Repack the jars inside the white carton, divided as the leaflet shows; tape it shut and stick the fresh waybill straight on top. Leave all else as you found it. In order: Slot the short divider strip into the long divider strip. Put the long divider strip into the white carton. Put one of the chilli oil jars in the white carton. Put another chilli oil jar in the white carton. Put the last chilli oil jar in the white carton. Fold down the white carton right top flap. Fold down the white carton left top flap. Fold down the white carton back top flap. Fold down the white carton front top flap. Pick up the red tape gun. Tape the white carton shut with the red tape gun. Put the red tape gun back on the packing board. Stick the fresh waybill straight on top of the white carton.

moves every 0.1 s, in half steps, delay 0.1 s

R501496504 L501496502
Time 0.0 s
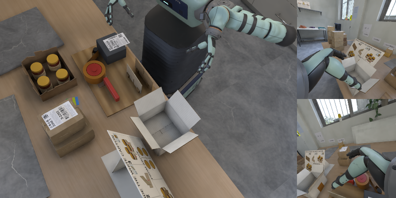C561 R490733474541548423413495451081t513490603i518589604m503590605e442758549 L563731423429562467461504592081t513510603i518411604m503411605e657721453

R501490504e497486509 L501490504
R502476506498500501500e494456527 L502476506498500501500e501480502
R504460507e496434539 L504460507e501462504
R505448509e503426539 L505448509e501454502
R504444507e507430534 L503444508e497452499
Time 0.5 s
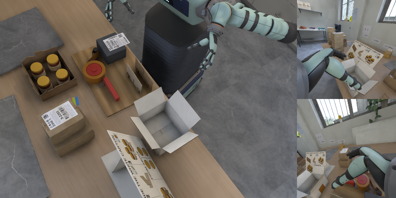C561 R491727474541548422413494451081t513490603i518589604m503590605e441748554 L563725424428561466461505592081t513510603i518411604m503411605e658717454

R501450502500500500500e508442529 L501450504500500500500e497454499
R498458501e510452524 L498458501e498454501
R496462501e510458522 L498462501e499454503
R499464503e511460520 L498462501e498458501
R501460502e510460518 L501458502e498456501
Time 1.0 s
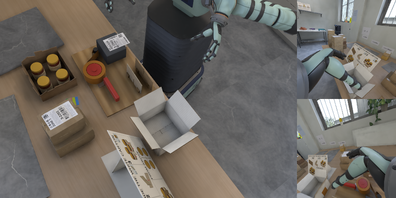C561 R491714475541548422413494451081t513490603i518589604m503590605e443732562 L564713424428561466461505592081t513510603i518411604m503411605e658704455

R501458502e512458517 L501458502e499452503
R498458501e511458515 L499458503e497450503
R498466501e509464514 L498464501e497452503
R496480501502500499500e509474514 L497478499502500499500e499456503
R496492499e505488509 L497490499e500472500
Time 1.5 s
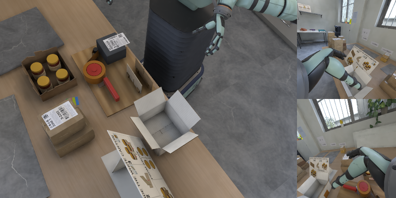C561 R490705474541548423413494450081t513490603i518589604m503590605e446718567 L563703423428561467461504592081t513510603i518411604m503411605e658689456

Le497492499
hold
hold
hold
hold
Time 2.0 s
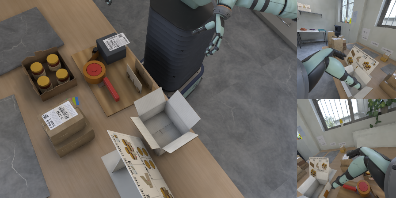C561 R490705474541548423413495450081t513490603i518589604m503590605e446718567 L563703423429562467461504592081t513510603i518411604m503411605e658688456

B500505499
B501513496
B503522492
B504531490
B505540488
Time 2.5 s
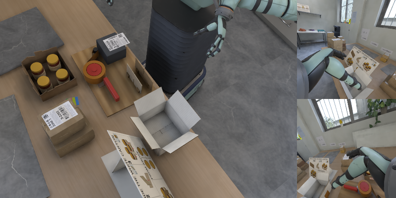C561 R493705470540548422412495452081t513490603i518589604m503590605e453718563 L565702417428562468463505593081t513510603i518411604m503411605e662688448

B506547485
B506554483
B507559481
L504498501 B508563480
B508565480
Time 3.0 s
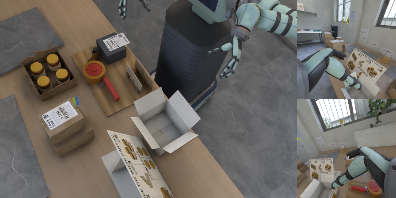C561 R506704454535548420410495457081t513490603i518589604m503590605e468718552 L575702397426561472468504595081t513510603i518411604m503411605e671688425

B508567479
B508568478
B508567479
B508564480
B508559481
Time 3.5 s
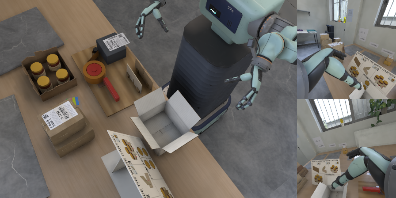C561 R524705428528548417406494466081t513490603i518589604m503590605e496718528 L587703366424561479477504597081t513510603i518411604m503411605e686688383

B507555482
B506549485
B505542487
B504534489
B503525492
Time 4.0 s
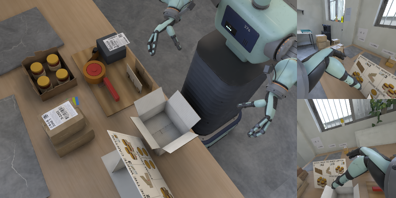C561 R532705413523548416405495471081t513490603i518589604m503590605e509718515 L592703347423561483482504598081t513510603i518411604m503411605e691688361

B502516495
B501507498
hold
hold
hold
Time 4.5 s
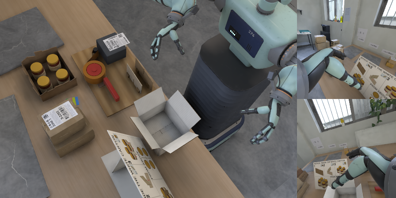C561 R534705410522548415404495472081t513490603i518589604m503590605e513718511 L593703344423561484483504598081t513510603i518411604m503411605e693688353

hold
hold
hold
R501498504
hold
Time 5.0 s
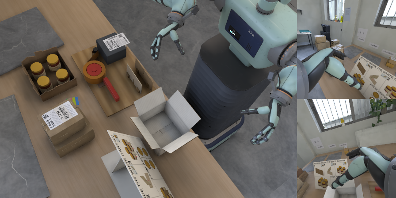C561 R534705409522548415404495472081t513490603i518589604m503590605e513718510 L593703343423561484483504598081t513510603i518411604m503411605e693688353

hold
R501498504
R490518508507502508500
R463570521523506526500e504530524
R434636548547510547500e509558546
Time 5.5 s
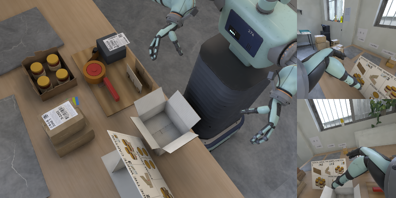C561 R532709411518553417404491473081t513490603i518589604m503590605e513719511 L593703343423561484483504598081t513510603i518411604m503411605e693688353

R417684580572508563500e517572564
R425698609587502566500e525572574
R449676618589496557500e530562570
R473628602571494542500e528544552
R491566560541496522500e516522528
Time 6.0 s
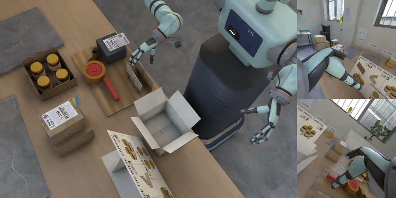C561 R512760439474593475418465454081t513490603i518589604m503590605e520738532 L593703343423561484483504598081t513510603i518411604m503411605e693688353

R499522522518498509500
hold
hold
hold
hold
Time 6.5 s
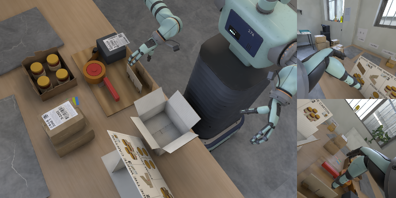C561 R512763442471594482420466451081t513490603i518589604m503590605e521739533 L593703343423562484483504598081t513510603i518411604m503411605e693688353

hold
R503494503
R503492503
hold
hold
hold
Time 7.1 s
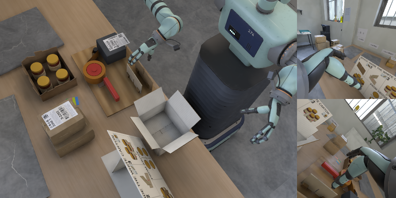C561 R512762442471594482420466451081t513490603i518589604m503590605e521739533 L593703343423561484483504598081t513510603i518411604m503411605e693688353

L503498501
L505500496499502496500
L511502488499504490500
L516506480499504485500
L523512473498508482500
L527516468498512475500e519526500
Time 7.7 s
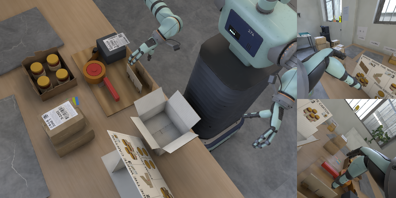C561 R512762442471594482420466451081t513490603i518589604m503590605e521739533 L596705339428568486487506599081t513510603i518411604m503411605e695689353

L532522462499518473500e521536499
L532530462501524470500e523542499
L533536461500530468500e523548499
L530544463501538470500e518558496
L525550466500544475500e513564496
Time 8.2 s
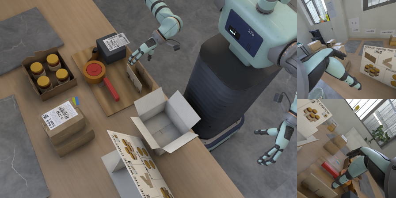C561 R512762442471594482420466451081t513490603i518589604m503590605e521739533 L605716328450586502516507599081t513510603i518411604m503411605e702704353

R501498502 L516556473499552477500e506568494
L506562479496560482500e497572491
L493566485494566487500e484576489
L481568494490570495500e473578488
L467566503486572503500e466574488
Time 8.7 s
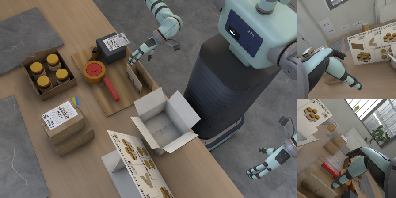C561 R512762442470594482420466451081t513490603i518589604m503590605e520739533 L606732323469593520563504578081t513510603i518411604m503411605e701720351

L455564511484572508500
L442560517479570513500e447566486
L434552522477566518500e444558489
L430544530475562521500e440552491
L429536534476556523500e441546492
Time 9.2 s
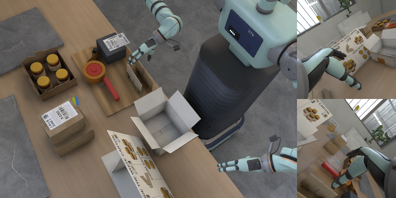C561 R512762442470594482420466451081t513490603i518589604m503590605e521739533 L591749327474594522595522520081t513510603i518411604m503411605e689738348

L434530535476548523500e443538494
L439524533477540520500e448530496
L447516530481534519500e453522497
L458510525484526516500e461516498
L469506521487518513500e472510499
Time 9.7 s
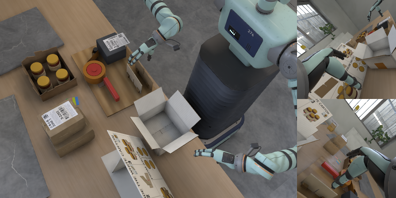C561 R512762442470594482420466451081t513490603i518589604m503590605e521739533 L573757335464592517589539476081t513510603i518411604m503411605e674747346

L484502514492512509500e483506499
L494498506
hold
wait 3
L503496503
L504494505
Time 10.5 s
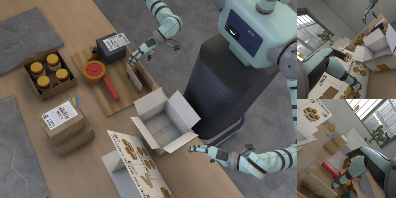C561 R512762442471594482420466451081t513490603i518589604m503590605e521739533 L570758337460591515585542468081t513510603i518411604m503411605e670748346

hold
hold
R498520501506498492500t500501500i500499500m500499500
R495544497511494484500t500506501i500494501m500493500
R494552496513494481500t500511501i500488501m500488500 L501496502
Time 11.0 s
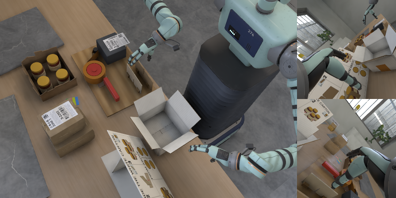C561 R512766442475596485419471449081t513490603i518588605m503589605e521739533 L570758337460591515585542468081t513510603i518411604m503411605e671748346

R494550496513494481500t500515501i500486501m500488500
R495550497513494481500t500513500i500488500m500488500
R493550498511494482500t500512500i500489500m500488500
R493550498511494482500t500512500i500489500m500488500
R495546497511494482500t500506500i500496500m500490500
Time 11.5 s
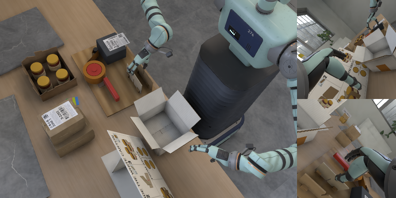C561 R510781441493600496419492442049t513508605i518570606m503571605e521742531 L570757337460591515585542468081t513510603i518411604m503411605e671748346

R497528499507496489500t500505500i500495500m500495500
Rt500500499i500498500m500500499
Rt500508499i500493499m500498499
R501496502500500500500t500501500i500498500m500499500
Rt500505500i500496499m500498500
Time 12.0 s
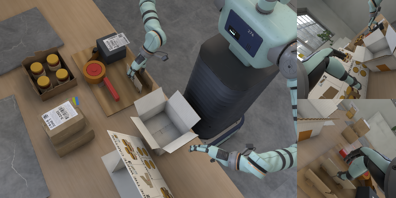C561 R510787441500600500420500440036t513515604i518563605m503564605e521743530 L570757337460591515585542468081t513510603i518411604m503411605e671748346

R503502501t500499500i500502500
R503526501t500499500
R504552501500498500500
R504558501e512526498
R503550503
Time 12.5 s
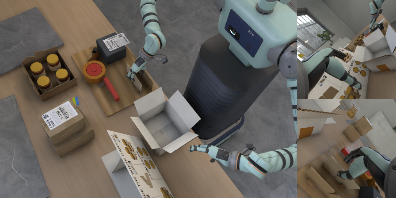C561 R510795440501600500421501439034t513517604i518563605m504563605e523747529 L570757337460591515585542468081t513510603i518411604m503411605e671748346

R501528504
hold
hold
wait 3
R500498500
hold
